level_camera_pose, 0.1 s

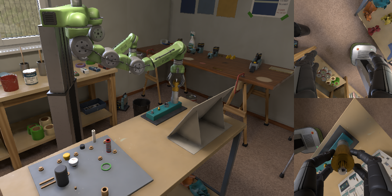R 215 561 1365, 0 100 0, 100 0 -9, 34, tips 18 -26 146, 18 24 146, -18 18 144, -18 -17 145. L -108 583 1747, 0 100 0, 4 0 -100, 126, tips 18 74 147, 18 -74 147, -18 -74 147, -18 74 147. Base. Camera 751, 1 44 90, 100 -2 0
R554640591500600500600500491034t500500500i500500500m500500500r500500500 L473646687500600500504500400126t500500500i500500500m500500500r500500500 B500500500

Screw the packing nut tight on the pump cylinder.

R553640592500600500597500474019t500516495i500479493m500491498r500510496
